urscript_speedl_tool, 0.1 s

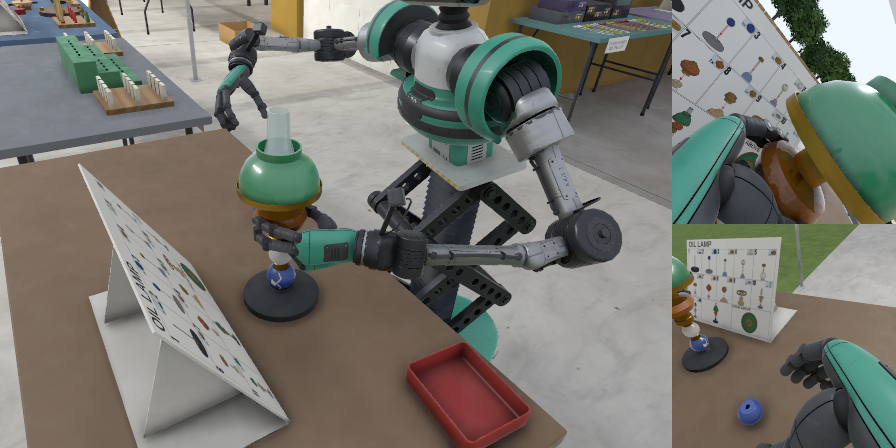R -185 414 1077, 50 72 -49, -70 0 -71, 72, tips 15 3 124, 21 90 125, 4 90 125, -12 91 122, -27 92 108. L -67 437 684, -67 1 74, 74 0 67, 81, tips 14 1 124, 24 -96 126, 6 -95 125, -10 -40 61, -21 -40 55. Base. Camera 618, 3 55 84, 100 -5 0

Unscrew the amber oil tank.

speedl(in_tool([0.000, 0.000, 0.000, 0.00, 0.00, 0.00]), a=5) # right
rq_move(63) # right
set_thumb([0.000, 0.000, 0.000]) # right
set_index([0.000, 0.000, 0.000]) # right
set_middle([0.000, 0.000, 0.000]) # right
set_ring([0.000, 0.000, 0.000]) # right
set_little([0.000, 0.000, 0.000]) # right
speedl(in_tool([0.014, 0.003, -0.002, 1.04, 0.00, 0.05]), a=5) # left
rq_move(78) # left
set_thumb([0.000, 0.000, 0.000]) # left
set_index([0.000, 0.000, 0.000]) # left
set_middle([-0.001, -0.009, 0.010]) # left
set_ring([0.000, 0.000, 0.000]) # left
set_little([-0.006, 0.002, -0.014]) # left
set_base([0.000, 0.000, 0.00])
